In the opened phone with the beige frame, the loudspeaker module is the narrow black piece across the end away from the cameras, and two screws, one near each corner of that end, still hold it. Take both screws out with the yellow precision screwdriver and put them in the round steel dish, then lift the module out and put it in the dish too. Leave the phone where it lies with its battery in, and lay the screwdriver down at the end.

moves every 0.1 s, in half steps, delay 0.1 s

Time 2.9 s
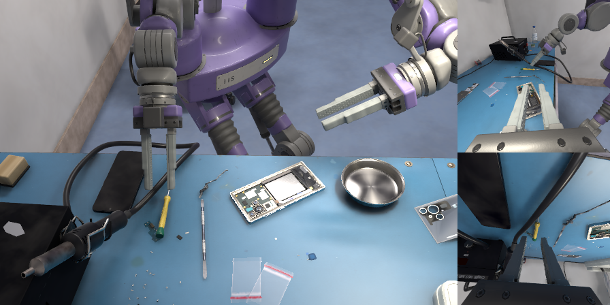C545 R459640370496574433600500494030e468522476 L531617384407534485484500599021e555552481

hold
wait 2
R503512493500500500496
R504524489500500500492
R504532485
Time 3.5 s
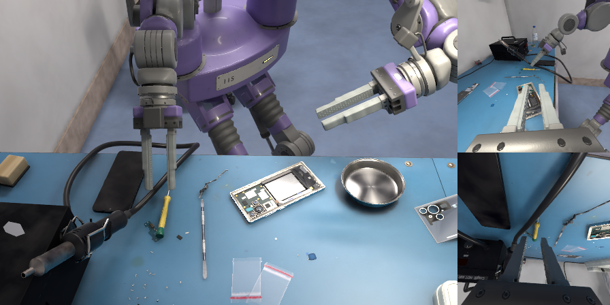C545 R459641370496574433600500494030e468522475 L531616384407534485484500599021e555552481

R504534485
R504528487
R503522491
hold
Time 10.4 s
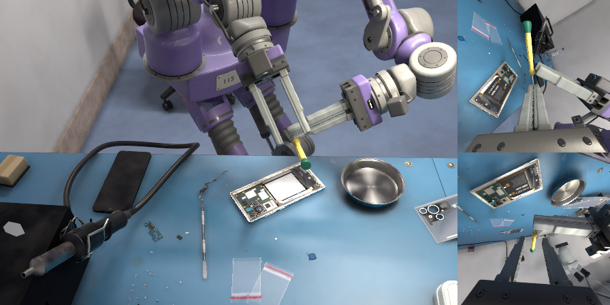C545 R518614371533558426593466515036e458521492 L518621381407534485462413531001e551553478

R496494515516494502500 L498500500477508497500
R496494515519494503500 L498500500473510496500
R496494515523492505500 L500500500469512495500
R496496513529490504500 L500498500465514493500
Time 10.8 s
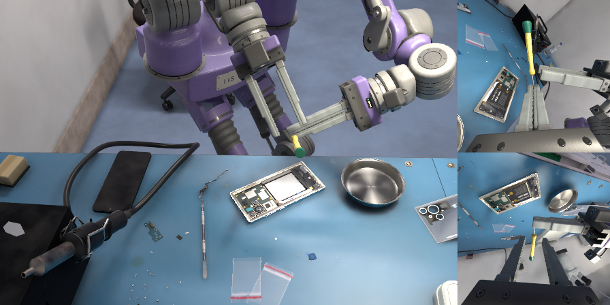C545 R517613375535568435593466515036e457522497 L517621381407534485463420548001e551553478

R496498513533488505500 L500498500458514492500
R498500510535486505500 L500500500454516493500
R500502510535486505500 L500500502452518493500
R501504508535488507500 L500500502452518493500
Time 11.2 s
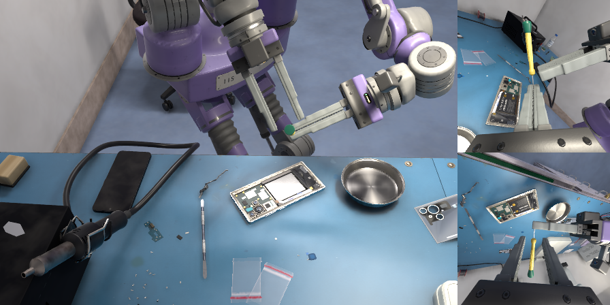C545 R516612378537582456593466515036e460521495 L517621381407535485466441573001e551553479

R501508508535488507500 L500498502454518493500
R502508510535486507497 L500498500454518493500
R502506510535486505500 L498500500454516493500
R499504508531488505491 L498500500459514494500
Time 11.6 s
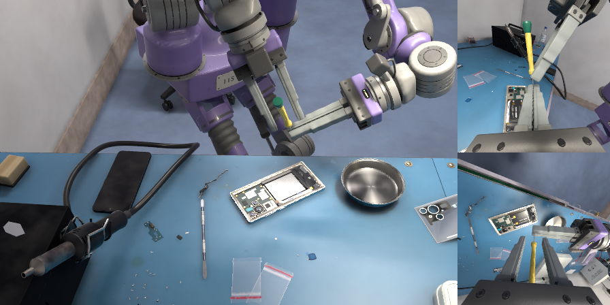C545 R517613380536591483593466515036e465521484 L517621381407534485475471592001e551553479

R499504508525492504500 L500500502467512495500
R501506506519494503495 L500500502475510496500
R505510503512496502500 L500500502485506496500
R504514501 L500500500494502499500
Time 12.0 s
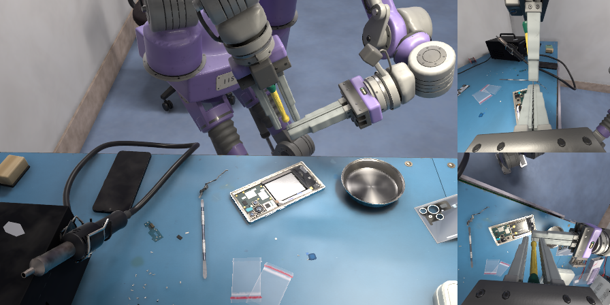C545 R517614381534594503593466515022e468522474 L517621381407534485483497598001e551552479

R504514501
R504510501 L500500500500500500500
R502506500
hold
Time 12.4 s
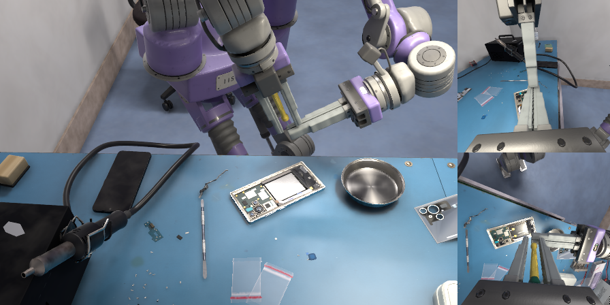C545 R517617382534594505593466515022e469523472 L517621381407535485484500599001e551552479

hold
hold
R500500500500500500478
hold
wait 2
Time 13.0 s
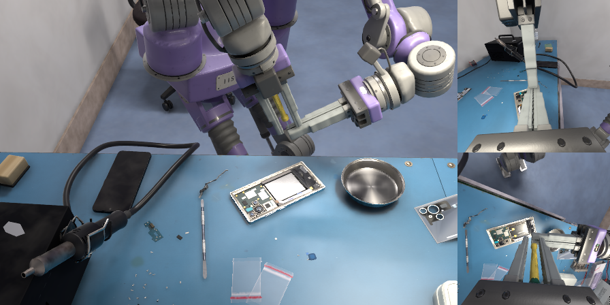C545 R517617381534594505593466515015e469523471 L517621381407535485484500599001e550552479

hold
R500500500
hold
hold
L500500500500500500517
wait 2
